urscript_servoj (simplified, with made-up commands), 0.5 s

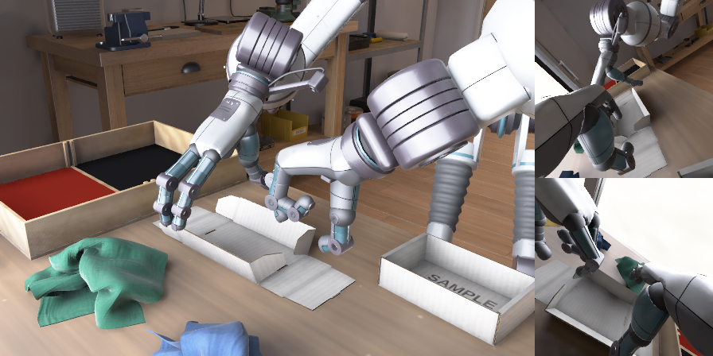R joints 23 39 -5 123 17 -85 41, 601 -371 57, 0 -1 -100, 94 -33 1, 119, tips 21 -37 137, 30 152 139, 6 153 139. L joints 111 9 -120 75 -23 38 93, 656 -228 71, -7 -20 -98, 33 92 -21, 35, tips 23 -20 140, 23 -97 142, 8 -54 93. Torso joints 483. Camera 1245 -22 401, -85 -37 -38, -40 92 0
right: servoj([0.3996, 0.6830, -0.0926, 2.1475, 0.2920, -1.4782, 0.7117])
right: rq_move(0)
right: set_thumb([0.021, -0.037, 0.137])
right: set_index([0.030, 0.152, 0.139])
right: set_middle([0.006, 0.153, 0.139])
left: servoj([1.9340, 0.1487, -2.0871, 1.3069, -0.4070, 0.6652, 1.6257])
left: rq_move(179)
left: set_thumb([0.023, -0.020, 0.140])
left: set_index([0.023, -0.097, 0.142])
left: set_middle([0.008, -0.054, 0.093])
set_torso([0.483])

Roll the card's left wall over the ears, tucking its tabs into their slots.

right: servoj([0.3758, 0.6704, -0.1025, 2.1225, 0.2652, -1.4323, 0.7131])
right: set_thumb([0.021, -0.024, 0.146])
right: set_index([0.030, 0.130, 0.153])
right: set_middle([0.006, 0.131, 0.154])
left: set_middle([0.008, -0.055, 0.093])
